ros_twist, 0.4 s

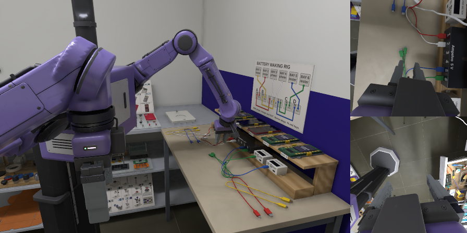R 279 -360 314, 0 0 -100, 42 -91 0, 94. L 464 398 109, -16 42 -89, 93 36 0, 29. Base. Camera 479 -655 556, -22 93 -30, 97 22 -1

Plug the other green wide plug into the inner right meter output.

right_twist: {linear: {x: 0.000, y: 0.000, z: 0.000}, angular: {x: 0.00, y: 0.00, z: 0.00}}
right_gripper: {position: 0.094}
left_twist: {linear: {x: -0.066, y: 0.038, z: -0.002}, angular: {x: 0.02, y: -0.01, z: 0.57}}
left_gripper: {position: 0.029}
cmd_vel: {linear: {x: 0.000, y: 0.000}, angular: {z: 0.000}}
